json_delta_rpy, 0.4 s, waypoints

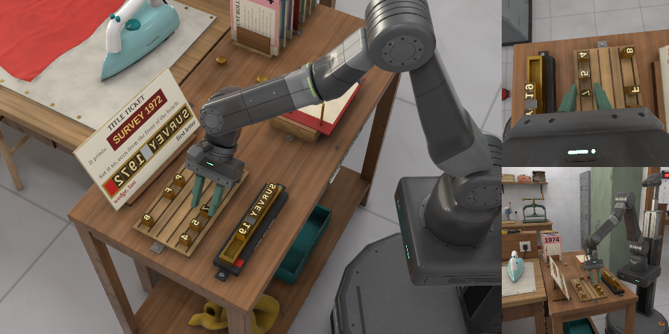R 626 22 52, 27 46 -85, 86 -51 0, 32. Base. Camera 533 725 1124, -1 -60 -80, -100 2 -1

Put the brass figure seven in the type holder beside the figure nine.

{"arm": {"position": {"x": 0.2, "y": 0.4, "z": -13.5}}, "base": {"forward": 0.1, "left": 0.1, "turn_left": 0.0}}
